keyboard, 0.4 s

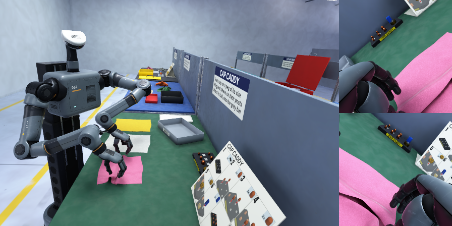R -226 609 828, 2 100 1, 100 -2 6, 30, tips 17 24 123, 26 70 125, 6 70 124, -15 70 121. L -233 609 1023, 1 100 0, -100 1 -7, 30, tips 17 -24 124, 26 -70 124, 6 -70 125, -13 -41 66. Base. Camera 665, 2 33 94, 100 -6 0

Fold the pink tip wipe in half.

R> d8 w3 L> d7 r4 s1
